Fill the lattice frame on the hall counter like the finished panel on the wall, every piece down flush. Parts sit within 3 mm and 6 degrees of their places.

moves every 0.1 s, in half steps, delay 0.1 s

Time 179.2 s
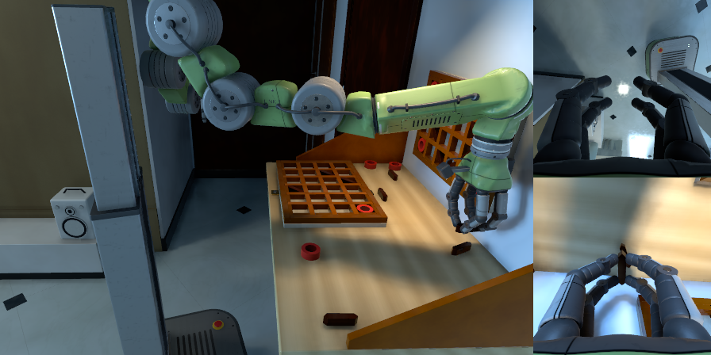C525 R608586397505600500484500599007t518489647i518512647m482511646r482488646e530534413 L444593598500600500512500401030t518523647i518477647m482477647r482523647e437557526

R455442572501490502500
R450456576501488502500
R446478582501488502500
R442496583501486502500e449502537 Le500502500
R440510583501486502500e445506534 Le501504502
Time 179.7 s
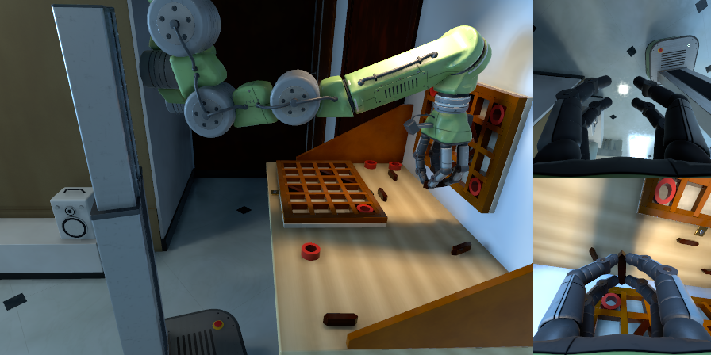C525 R595573417505600501475501597007t518489647i518512647m482511646r482488646e518533423 L444593598500600500512500401030t518523647i518477647m482477647r482523647e437557526

R437518582501486502500e447520531
R434524579501486504500e450534528
R434526577501484502500e451538524
R434528572501484502500
R431530569501484502500
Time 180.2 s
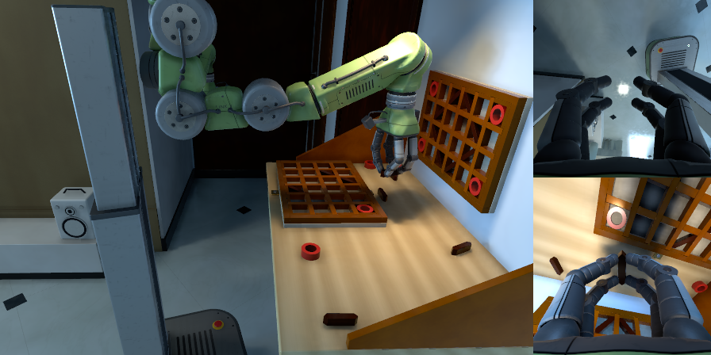C525 R579577439505600501463501593007t518489647i518512647m482511646r482488646e503539431 L444593598500600500512500401030t518523647i518477647m482477647r482523647e437558526

R426530567501482502500
R423532563501482502500
R421530558502482501500
R418530553502480501500
R414528545501480502500
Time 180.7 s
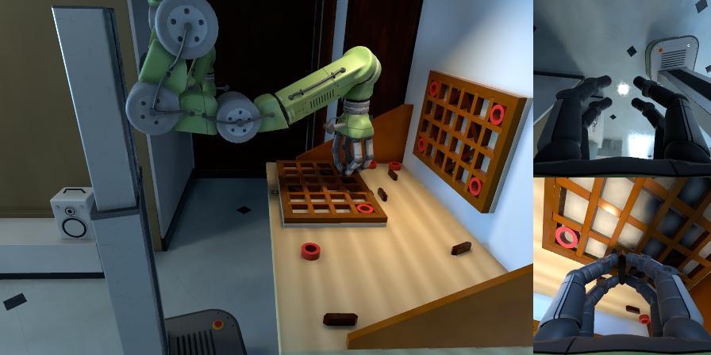C525 R559585457504600502448501585007t518489647i518512647m482511646r482488646e487547433 L444593598500600500512500401030t518523647i518477647m482477647r482523647e437558527

R407526539501478502500
R404520529501478502500
R405516519501478502500
R414512508501478502500
R431510500501482502500m500488496
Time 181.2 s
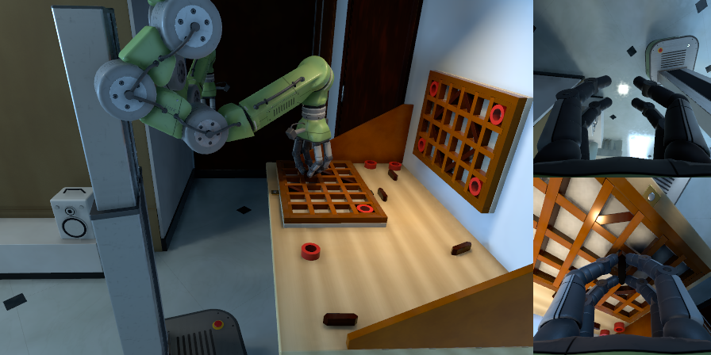C525 R535591466504600502432501573007t518489647i518512647m482511646r482488646e468552428 L444593598500600500512500401030t518523647i518477647m482477647r482523647e437558527

R460510498
R487508498
hold
hold
hold
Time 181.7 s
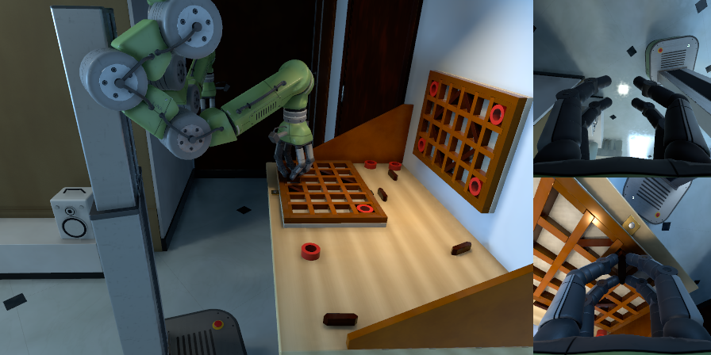C525 R525594467503600503426500568007t518489647i518512647m482511647r482488646e462553424 L444593598500600500512500401030t518523647i518477647m482477647r482523647e437558527

hold
hold
hold
R499500498
R501502496
